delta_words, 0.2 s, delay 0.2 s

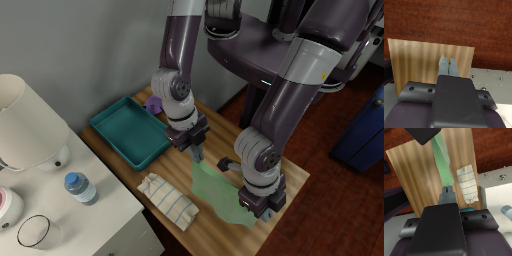R 3 534 306, 23 95 -20, -74 4 -67, 2. L 159 553 163, 23 95 -21, -74 3 -67, 6. Base. Camera 790, -2 80 60, 100 2 0

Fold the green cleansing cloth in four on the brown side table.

R right 0 tipaway 0 close 1 L right 0 tipaway 0 close 3 B500500500
